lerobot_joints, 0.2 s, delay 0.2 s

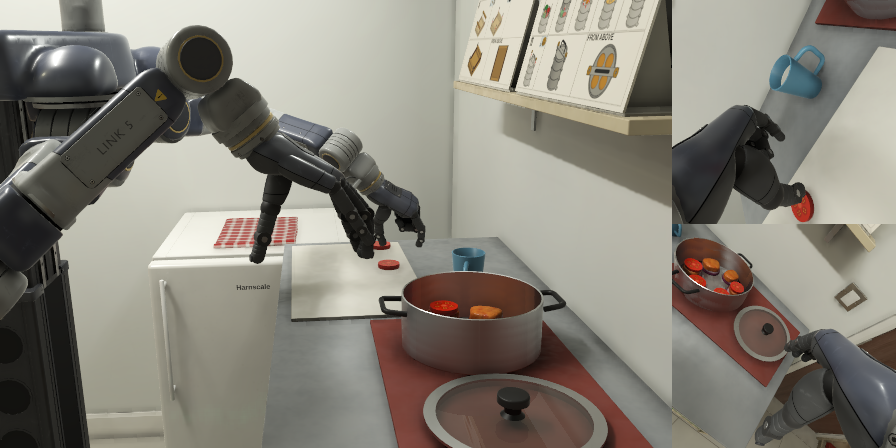R joints 94 76 -53 124 88 -92 14, 358 -332 272, 0 0 -100, 99 17 0, 96, tips 15 -12 123, 21 106 124, 4 106 125, -13 107 122, -28 104 102. L joints 60 84 -103 99 43 -57 36, 548 296 95, 8 33 -94, -97 24 0, 40, tips 15 -9 124, 15 -84 125, 6 -44 74, -10 -40 66, -21 -39 59. Torso joints 655. Base. Camera 358 -1072 490, 4 97 -25, 100 -5 -2
{"right_j1.pos": 93.8, "right_j2.pos": 76.3, "right_j3.pos": -53.3, "right_j4.pos": 123.6, "right_j5.pos": 88.0, "right_j6.pos": -92.1, "right_j7.pos": 14.4, "right_grip.pos": 100, "right_thumb_x.pos": 15.0, "right_thumb_y.pos": -12.0, "right_thumb_z.pos": 123.1, "right_index_x.pos": 21.1, "right_index_y.pos": 105.7, "right_index_z.pos": 124.2, "right_middle_x.pos": 4.0, "right_middle_y.pos": 106.3, "right_middle_z.pos": 125.3, "right_ring_x.pos": -12.5, "right_ring_y.pos": 106.7, "right_ring_z.pos": 121.6, "right_little_x.pos": -28.1, "right_little_y.pos": 104.4, "right_little_z.pos": 102.2, "left_j1.pos": 59.7, "left_j2.pos": 83.7, "left_j3.pos": -102.5, "left_j4.pos": 99.3, "left_j5.pos": 43.3, "left_j6.pos": -56.7, "left_j7.pos": 35.6, "left_grip.pos": 41, "left_thumb_x.pos": 14.8, "left_thumb_y.pos": -9.1, "left_thumb_z.pos": 123.8, "left_index_x.pos": 14.8, "left_index_y.pos": -84.2, "left_index_z.pos": 125.2, "left_middle_x.pos": 6.4, "left_middle_y.pos": -43.6, "left_middle_z.pos": 73.9, "left_ring_x.pos": -10.0, "left_ring_y.pos": -40.0, "left_ring_z.pos": 65.9, "left_little_x.pos": -21.2, "left_little_y.pos": -39.1, "left_little_z.pos": 59.3, "t1.pos": 654.5, "forward.pos": 0.0, "left.pos": 0.0, "turn_left.pos": 0.0}

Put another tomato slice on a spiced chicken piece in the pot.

{"right_j1.pos": 93.7, "right_j2.pos": 76.4, "right_j3.pos": -53.3, "right_j4.pos": 123.4, "right_j5.pos": 88.0, "right_j6.pos": -92.2, "right_j7.pos": 14.4, "right_grip.pos": 100, "right_thumb_x.pos": 14.9, "right_thumb_y.pos": -12.0, "right_thumb_z.pos": 123.1, "right_index_x.pos": 21.1, "right_index_y.pos": 105.6, "right_index_z.pos": 124.3, "right_middle_x.pos": 3.9, "right_middle_y.pos": 106.3, "right_middle_z.pos": 125.3, "right_ring_x.pos": -12.6, "right_ring_y.pos": 106.7, "right_ring_z.pos": 121.6, "right_little_x.pos": -28.2, "right_little_y.pos": 104.3, "right_little_z.pos": 102.2, "left_j1.pos": 72.8, "left_j2.pos": 85.3, "left_j3.pos": -107.9, "left_j4.pos": 95.6, "left_j5.pos": 52.7, "left_j6.pos": -39.5, "left_j7.pos": 16.3, "left_grip.pos": 42, "left_thumb_x.pos": 15.0, "left_thumb_y.pos": -8.8, "left_thumb_z.pos": 123.8, "left_index_x.pos": 14.8, "left_index_y.pos": -84.4, "left_index_z.pos": 125.2, "left_middle_x.pos": 6.5, "left_middle_y.pos": -43.6, "left_middle_z.pos": 73.7, "left_ring_x.pos": -10.1, "left_ring_y.pos": -40.0, "left_ring_z.pos": 65.6, "left_little_x.pos": -20.9, "left_little_y.pos": -39.1, "left_little_z.pos": 59.3, "t1.pos": 653.8, "forward.pos": 0.0, "left.pos": 0.0, "turn_left.pos": 0.0}
